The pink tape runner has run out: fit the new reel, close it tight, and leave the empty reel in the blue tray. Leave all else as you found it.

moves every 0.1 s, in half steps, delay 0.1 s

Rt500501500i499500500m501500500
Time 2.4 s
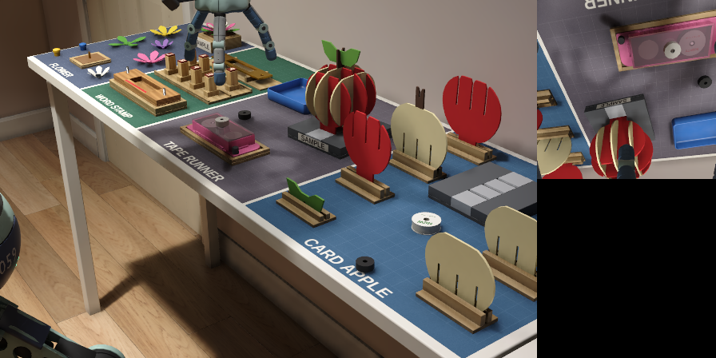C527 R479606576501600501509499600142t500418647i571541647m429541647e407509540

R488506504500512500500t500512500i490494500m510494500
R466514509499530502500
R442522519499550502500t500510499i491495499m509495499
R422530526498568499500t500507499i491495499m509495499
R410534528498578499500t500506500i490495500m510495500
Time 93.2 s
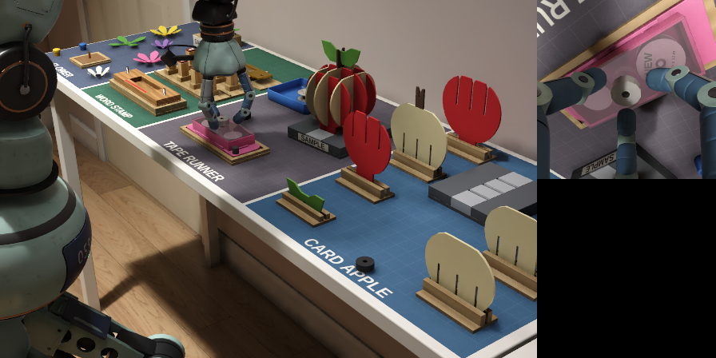C527 R474638594500600500537500593038t500473647i523514646m476514647e436510552

R500500500500398500500
R500500500500396500500
R500500500502396501500
R500500500502396501500
R500500500500396500500
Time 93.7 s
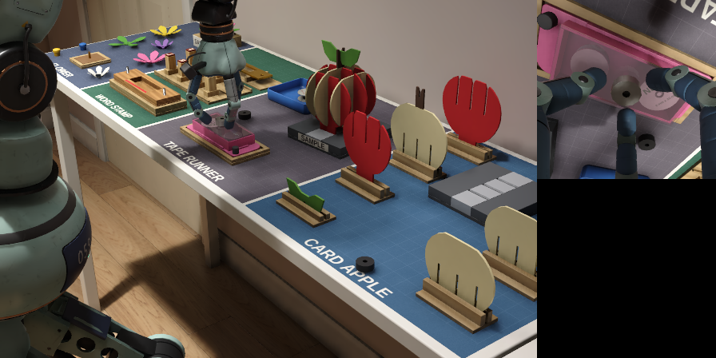C527 R474638594500600501445499583038t500473647i523514646m476514647e436510552

R500500500500396500500
R500500500500396500500
R500500500500394500500
R500500500500394500500
R500500500500402500500
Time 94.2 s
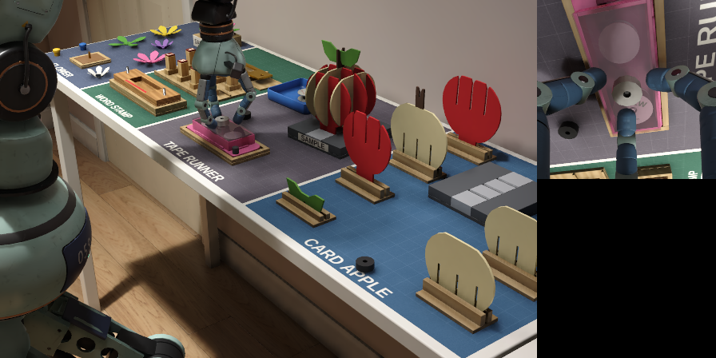C527 R474638594500600500400500500038t500473647i523514646m476514647e436510553

R500500500500442500500
R500500500500478500500
hold
hold
Rt500505500i496498500m505497499
hold
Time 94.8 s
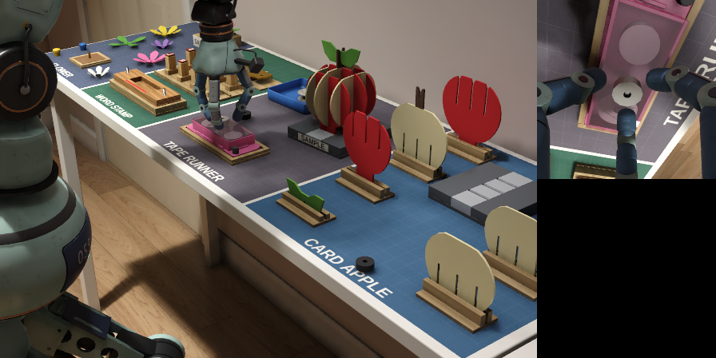C527 R474638594500600500406500465038t500473647i523514646m476514647e436510553

Rt500505500i496498500m505497500
Rt500505500i496497500m504497500
Rt500505500m504498500
Rt500505500i496497500m505497500
Rt500505500i500500501m502499500
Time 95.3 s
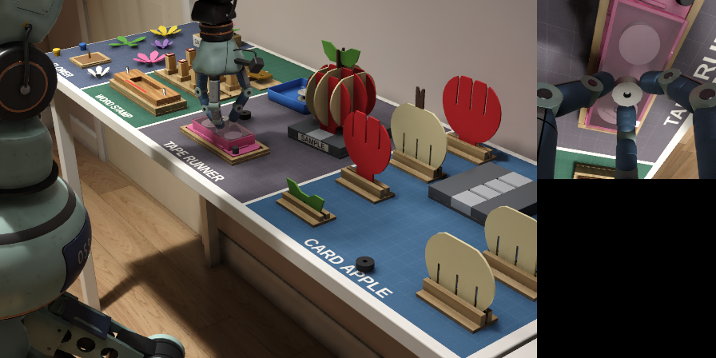C527 R474638594500600500406500465024t500481647i518510647m483510647e436510553

Rt500504498i495497498m505497497
R500500500t500509495i487493493m513493493
Rt500515492i480488488m520489488
R500500500500506500500t500515492i480488488m520488488
R500498500500544500500
R500498500500584500500i481489489
R500500500500600500500
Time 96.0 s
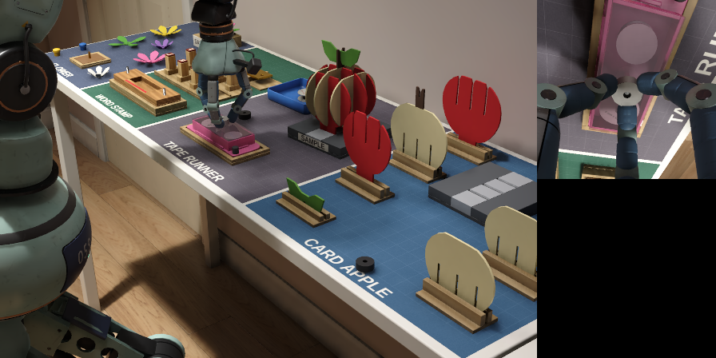C527 R474638594500600500402500478019t500483646i516509646m485509646e436510553

R500500500500604500500m518488488
R500498500500606500500
R500498500498606499500
R500500500498606499500
R500500500500604500500
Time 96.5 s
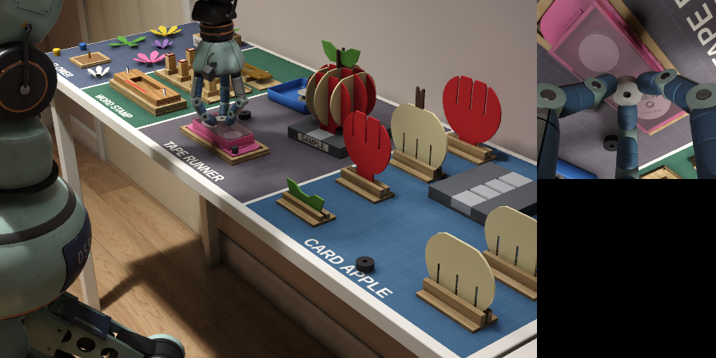C527 R474638594500600500427500569019t500483646i516509646m486509646e436510553

R500500500500608500500t500515492i480491489m517488489
R500498500500606500500
R499498502498608499500
R499500502498604499500
R500500500500604500500
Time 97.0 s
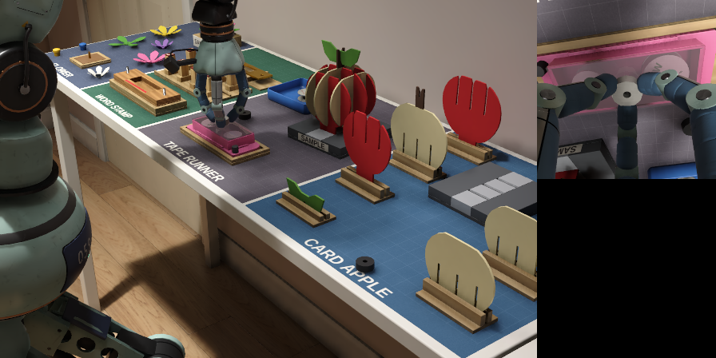C527 R474638594500600500518500598019t500483646i516509646m486509646e436510553

R500500500501606498500
R500500500499606497500
R500500500500604500500
R500500500500606500500
R500500500500606500500
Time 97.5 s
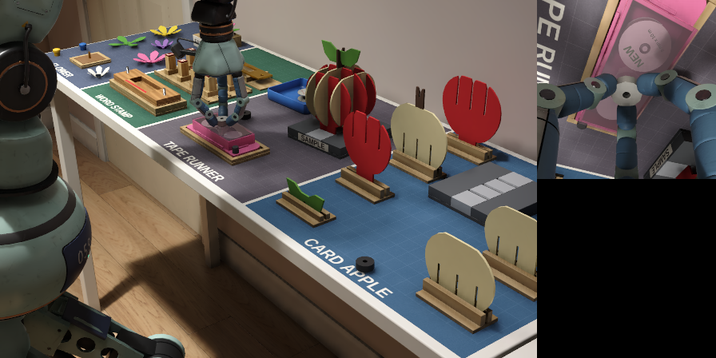C527 R474638594500600500592500539019t500483646i516509646m485509646e436510553

R499498502500604500500
R499498502498604499500
R500500500498608499500i482489489m517487489
R500500500500606500500
R500500500500606500500
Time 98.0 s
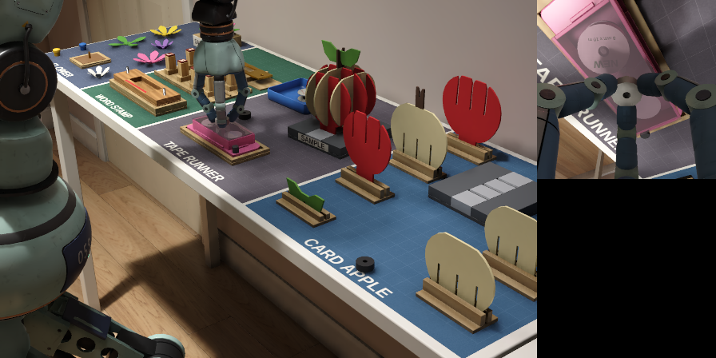C527 R474638594500600500583500445019t500483646i516509646m485509646e436510553

R500500500498606499500
R500500500498608499500
R500500500499608497500
R500500500499606497500
R499498502500598500500
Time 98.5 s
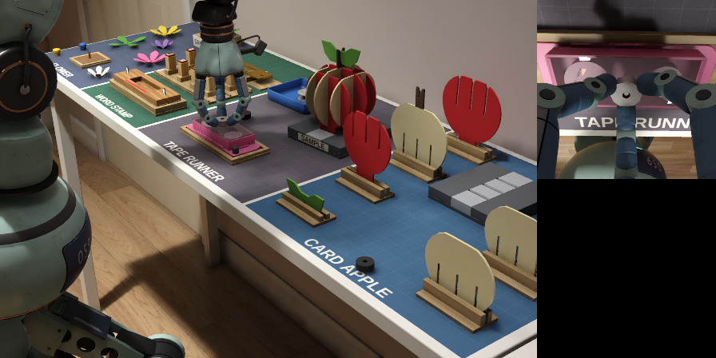C527 R474639594500600500499500400019t500483646i516509646m485508646e436510553

R502498501500562500500
R502500501
hold
hold
R500500500500496500500t500512494i486492492m513490492
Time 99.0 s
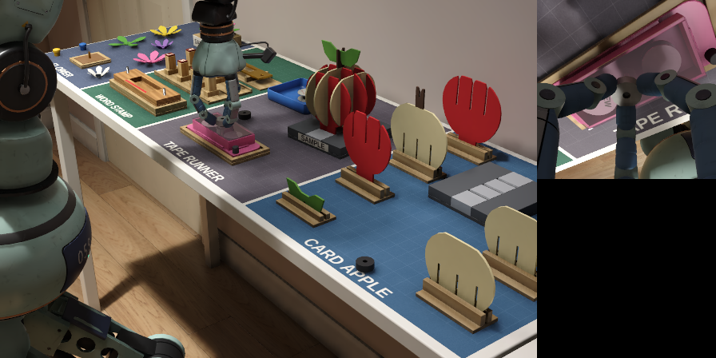C527 R474639594500600500453500412019t500483646i516509646m485508646e436510553

R500500500500492500500t500504499i495497498m505497498
R500500500500486500500t500499500i501500500m499501500
R500500500500478500500t500497500i503501500m498501500
R500500500500444500500t500495500i504502500m497502500
R500500500502410501500t500492500i507504500m494504500
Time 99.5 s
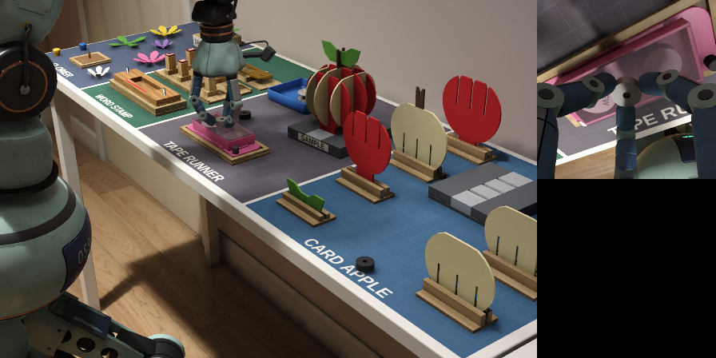C527 R474639594500600500463500407023t500481646i517510646m482509647e436510553

R500500500502394501500t500494500i505503500
R500500500500392500500
R500500500500390500500
R500500500499392502500
R500500500499392502500
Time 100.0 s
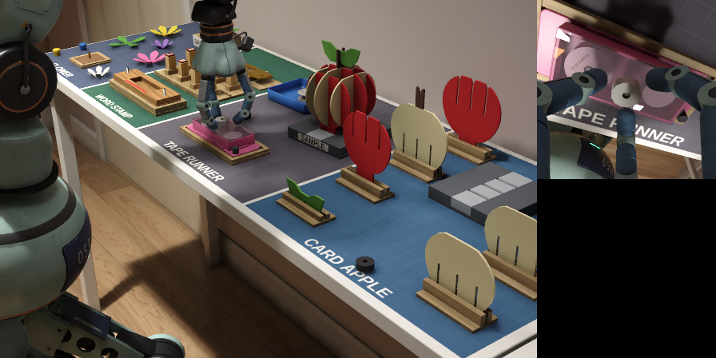C527 R474639594500600500554500416037t500473646i523513646m477513647e436510553

R500500500502390501500
R500500500502392501500
R500500500502390501500
R500500500500392500500
R500500500500392500500
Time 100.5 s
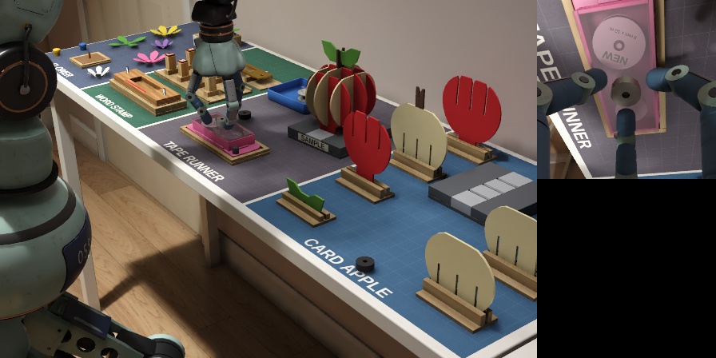C527 R474639594500600501600500502038t500473646i523513646m477513647e436510553

R500500500499392502500
R500500500499390502500
R500500500502392501500
R500500500502390501500
R500500500500390500500
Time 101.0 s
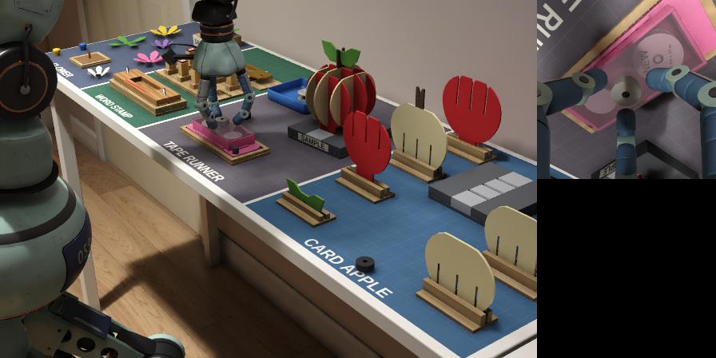C527 R474639594500600500551500586038t500473646i523513646m477513647e436510553

R500500500500394500500
R500500500500392500500
R500500500500392500500
R500500500500390500500
R500500500499392502500
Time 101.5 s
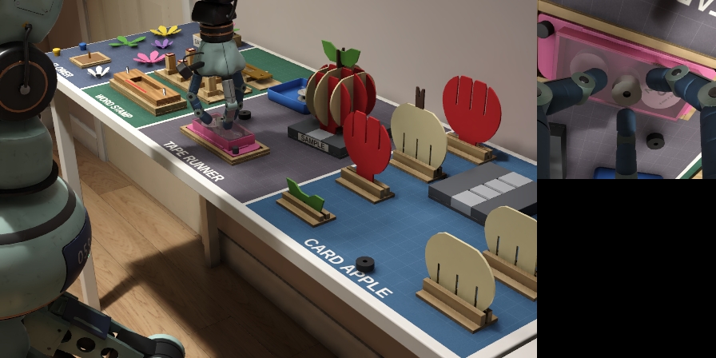C527 R474638594500600500453500588038t500473646i523513646m477513647e436510553

R500500500501390503500
R500500500502388501500
R500500500502390501500
R500500500500392500500
R500500500500392500500
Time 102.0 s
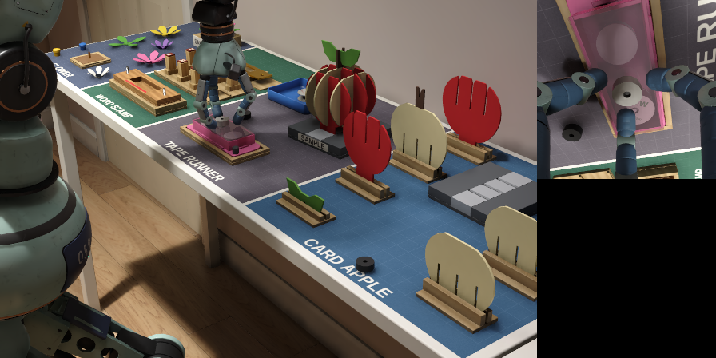C527 R474639594500600500400500506038t500473646i523513646m477513647e436510553

R500500500502398501500
R500500500502436501500
R500500500500476500500
hold
hold
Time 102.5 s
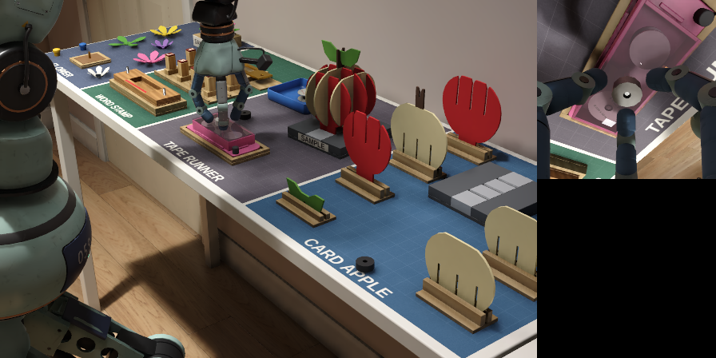C527 R474639594500600500419500441038t500473646i523513646m477513647e436510553

Rt500510500i491495500m505498500
hold
Rt500505500i496498500m505498500
Rt500499500i497498500m504497500
Ri501500500m504497500
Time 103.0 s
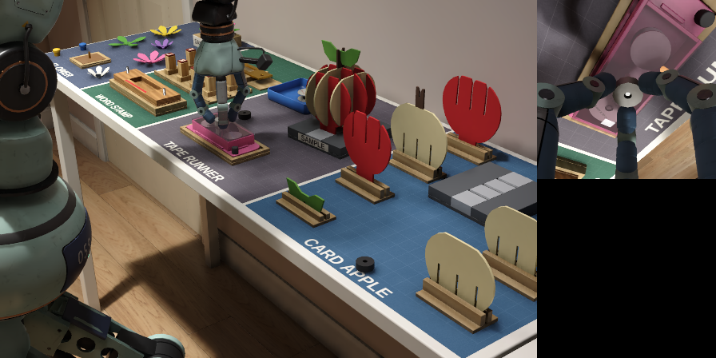C527 R474639594500600500419500441024t500481647i517510647m481511647e436510553

Rt500508497i491494496m508495496
Rt500514494i484491491m514492491
Rt500514494i483491491m515492491
R500498500500524500500t500514493i482490489m517491490
R500498500500566500500t500516492i479488487m519489488
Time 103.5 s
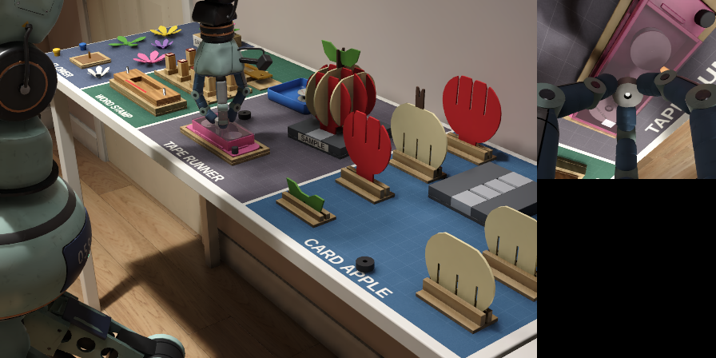C527 R474639594500600500419500441019t500483646i516509646m484509645e436510553

R500500500500596500500
R500500500498606499500t500517491i477488486m520488487
R499498502498606499500t500519490i474486483m523486485
R499498502499606497500t500522488i472485480m525485482
R499500502501604498500t500523487i470485479m526484481
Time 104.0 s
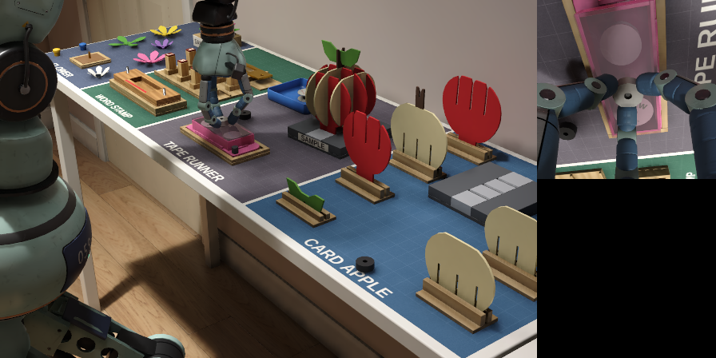C527 R474639594500600500402500519019t500483646i516508646m485509645e436510553

R499500502500606500500
R499500502500608500500t500522487i471486480m525485482
R499500502500608500500
R499500502500608500500
R501500503500606500500
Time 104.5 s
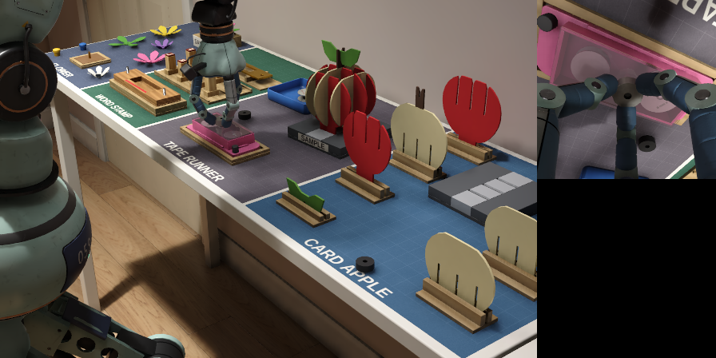C527 R474639594500600500462500593018t500483646i515508646m485508645e436510553

R501500503500604500500
R501500503500604500500
R501500503498608499500
R501500503498606499500t500522487i469488480m524483482
R499500502501582498500
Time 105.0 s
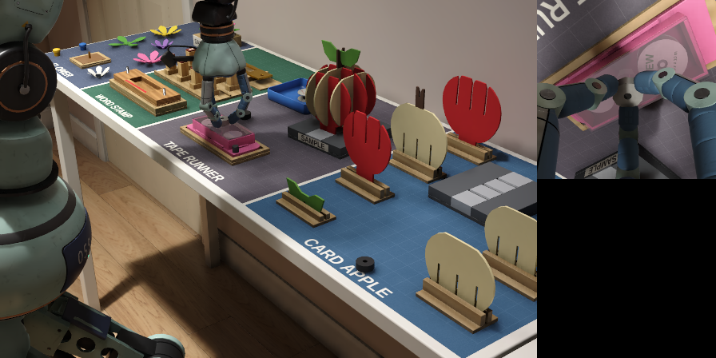C527 R474639594500600500557500582018t500484645i516506645m486511645e436510553

R500500500501542498500t500522487i468491479m524480481
hold
Ri467493479m523478481
hold
Rt500511494i483494491m513489492
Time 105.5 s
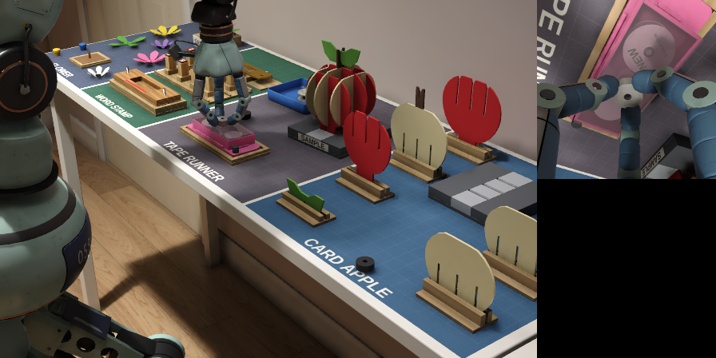C527 R474639594500600500583500556017t500484645i516504645m487512645e436510553

Rt500501500i500499500m501500500
Rt500498500i502501500m498501500
Rt500497500i503502500m497502500
Rt500490500i508507500m490504500
Rt500479500i516514500m483507501
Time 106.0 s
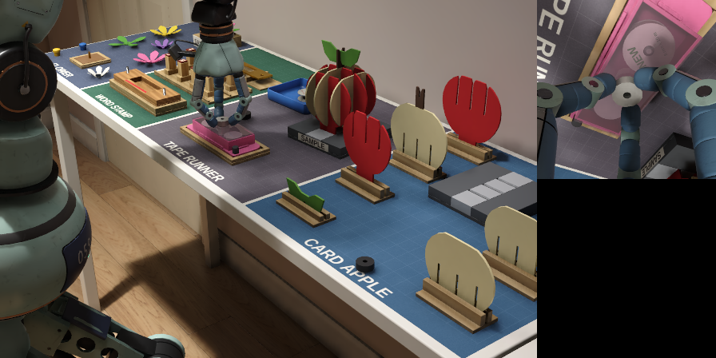C527 R474639594500600500583500556023t500481646i519505646m485513645e436510553

Rt500483501i512512501m485505501
hold
Rt500498500
Rm498500500
R500490500
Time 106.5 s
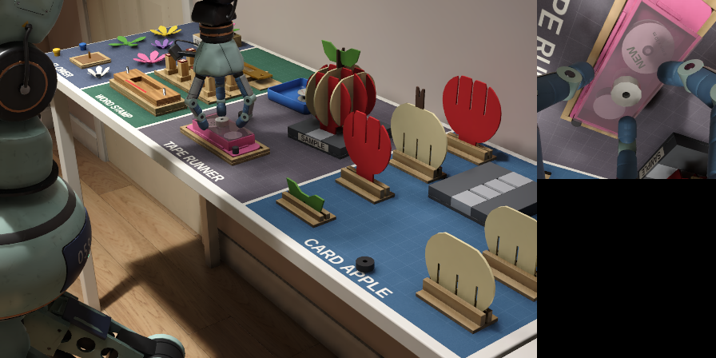C527 R474639594500600500583500556059t500462646i533518646m468519646e436510553

R500472500
R500454500
R500438500
R500430500
R500426500
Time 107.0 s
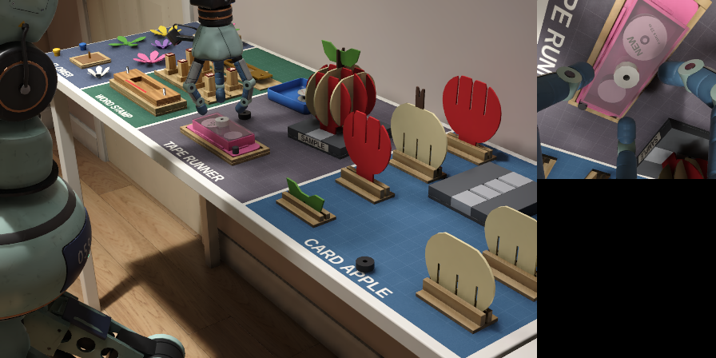C527 R474629594500600500583500556059t500462646i533518646m467519646e430507548

R500434500
R500448500
R502468501
R500486500
hold
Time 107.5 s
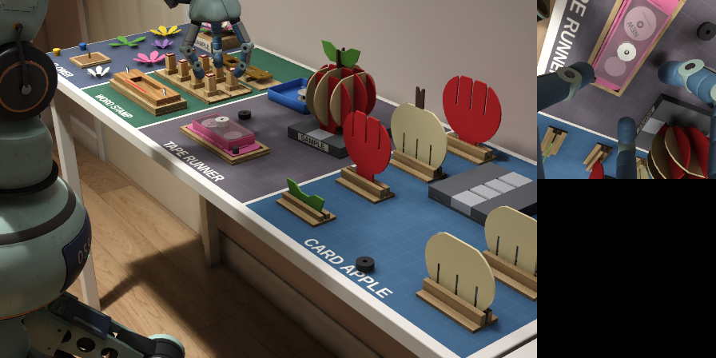C527 R474614594500600500583500556059t500462646i533518646m467519646e423504542

hold
hold
hold
hold
hold
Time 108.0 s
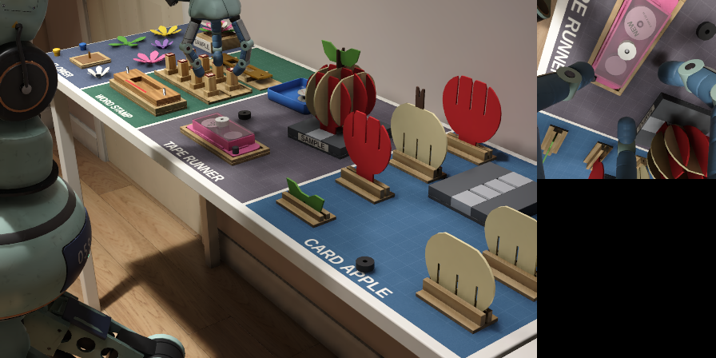C527 R474614594500600500583500556059t500462646i533518646m467519646e423504542

hold
hold
hold
hold
hold
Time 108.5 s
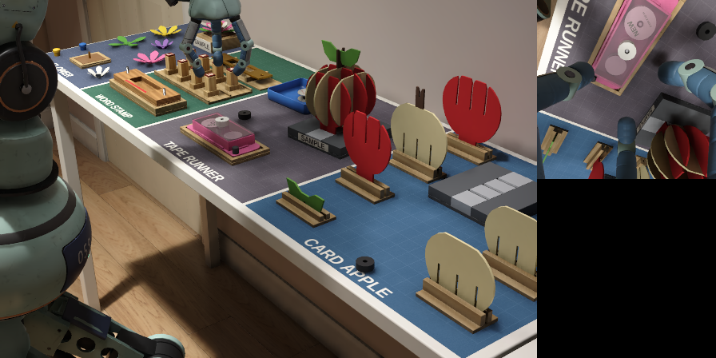C527 R474614594500600500583500556059t500462646i533518646m467519646e423504542

done
